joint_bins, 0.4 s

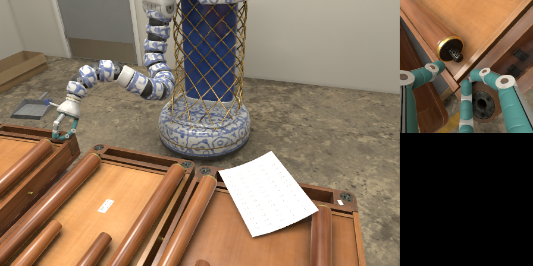R joints 22 8 -30 32 131 33 -65, 793 -371 120, 68 -12 -72, -72 -27 -64, 31, tips 0 -45 147, 13 8 147, -8 5 147. Torso joints 29. Camera 1622 521 834, -79 -27 -55, -31 95 -2

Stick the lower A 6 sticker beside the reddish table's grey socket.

130 128 126 127 127 127 185 55 128 128 128 128 128 128 128 128 128 128
